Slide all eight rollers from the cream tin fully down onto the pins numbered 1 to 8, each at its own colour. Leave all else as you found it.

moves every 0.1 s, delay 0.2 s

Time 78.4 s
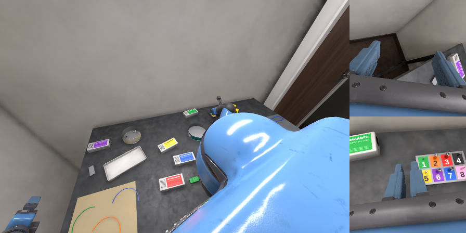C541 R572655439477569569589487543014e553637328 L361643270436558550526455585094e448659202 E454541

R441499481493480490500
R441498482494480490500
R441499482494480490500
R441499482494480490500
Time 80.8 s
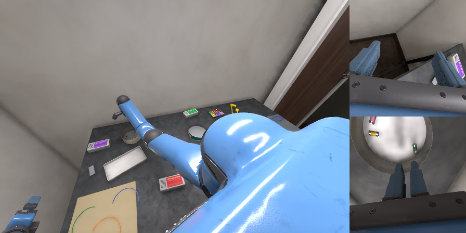C541 R428657396507600505443500582014e476610334 L361643270436558550526455585094e448659202 E454541

hold
hold
R497506500
R493513501501501501500
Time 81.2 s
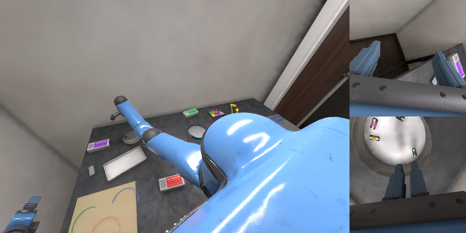C541 R427657395507600505442500582014e476611334 L361643270436558550526455585094e448659202 E454541

R489519501502502502500
R488522501503502502500
R490521501503502502500
R493517501
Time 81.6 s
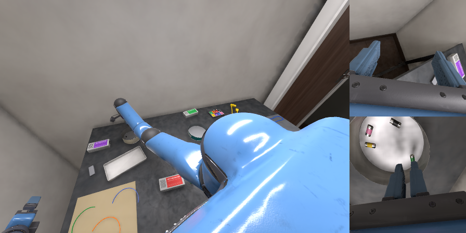C541 R423664395506600507444497583014e474609333 L361643270436558550526455585094e448659202 E454541

R497513500501500501500
R499509500501500501500
R500507500
R500504500
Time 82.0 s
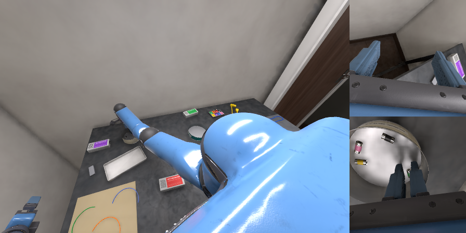C541 R421671396504599509445495583014e474609333 L361643270436558550526455585094e448659202 E454541

R500502500
hold
hold
hold
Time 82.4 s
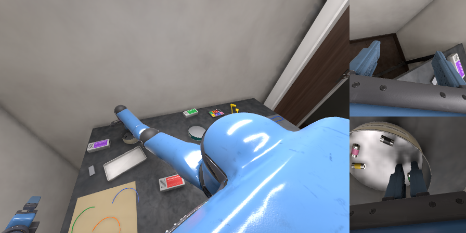C541 R421673396504599510445494583014e474609333 L361643270436558550526455585094e448659202 E454541

hold
R501500499
hold
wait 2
R500499500500500500486
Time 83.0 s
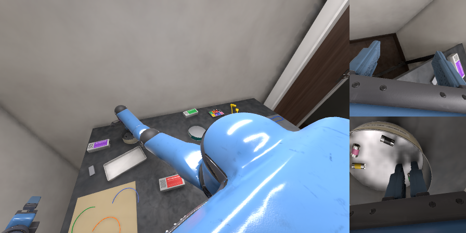C541 R421673396504599510445494583014e474610332 L361643270436558550526455585094e448659202 E454541

hold
hold
hold
hold
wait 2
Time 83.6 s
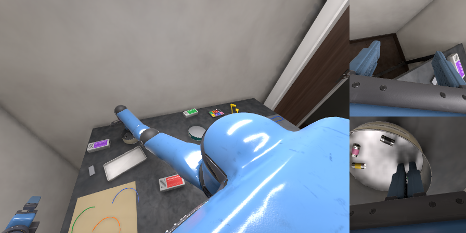C541 R421673396504599510445494583008e474610332 L361643270436558550526455585094e448659202 E454541

hold
R501496498
R501493496500498500500
R501493494500491500500
R501494493500484500500
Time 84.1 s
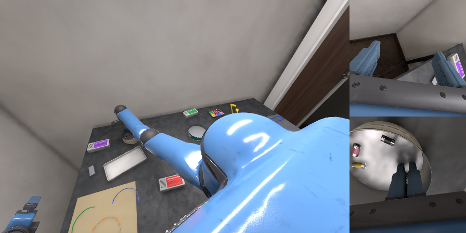C541 R421672395504599510445494583008e475611332 L361643270436558550526455585094e448659202 E454541

R501497493500481500500
R500500493500480500500
R500503494500482499500
R500505496500485499500
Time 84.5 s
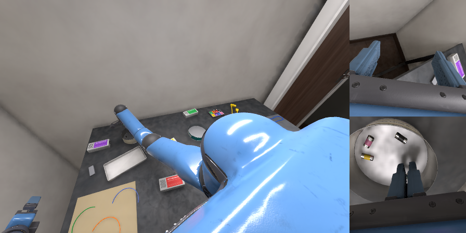C541 R421670392501599511427493567008e477618329 L361643270436558550526455585094e448659202 E454541

R500506498500491500500
R500506499
hold
hold
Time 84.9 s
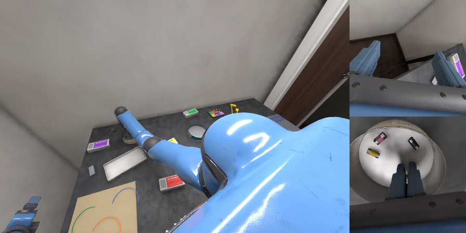C541 R421672391500599511415494553008e477619328 L361643270436558550526455585094e448659202 E454541

hold
R501500500500500500510
R501500500500500500506
hold
hold
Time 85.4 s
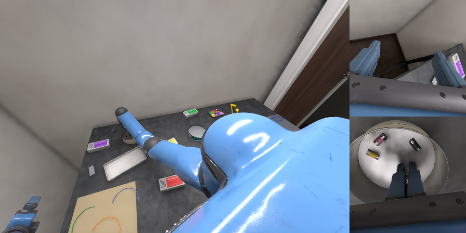C541 R421673391500599511415494553009e478620328 L361643270436558550526455585094e448659202 E454541

R500499501502500498500
R501498503506500495500
R503498504512500491500
R504498506517501486500
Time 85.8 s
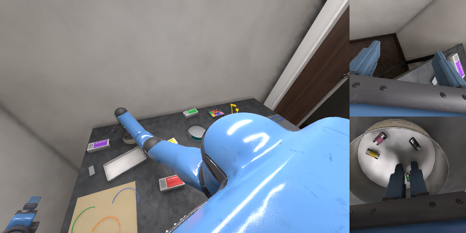C541 R421672391503599515415495553014e476619327 L361643270436558550526455585094e448659202 E454541

R504497507520501485500
R503496507519500485500
R503498505515500488500
R501498503509500493500
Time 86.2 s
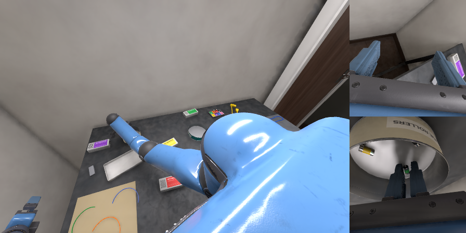C541 R423671394524588540415499552014e472620321 L361643270436558550526455585094e448659202 E454541

R501501501504500497500
R501501500
R501502499
hold
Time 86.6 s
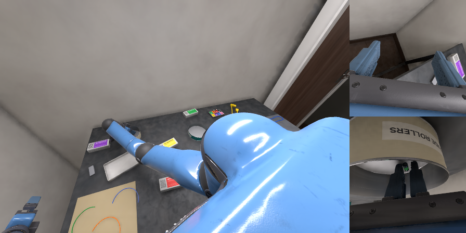C541 R424671395529583548415500552014e470620319 L361643270436558550526455585094e448659202 E454541

hold
R500501500500500500486
hold
hold
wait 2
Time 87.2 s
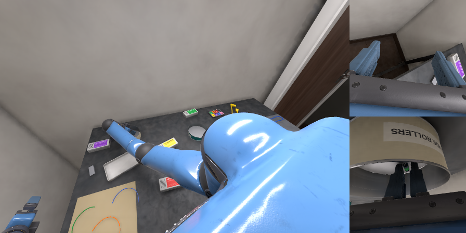C541 R424671395529583548415500552008e470620319 L361643270436558550526455585094e448659202 E454541

hold
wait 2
R500493498497500501500
R500483497494500503500
R503469495489502509500
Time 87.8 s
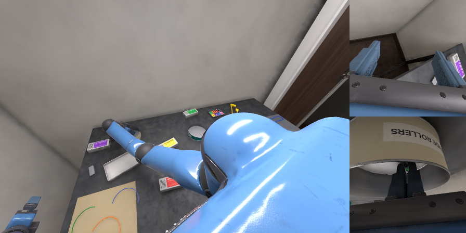C541 R424670395529584546415500552008e471620319 L361643270436558550526455585094e448659202 E454541

R510461495484504513500
R529470504487509515500
R548484514492514515500
R557494519495516514500
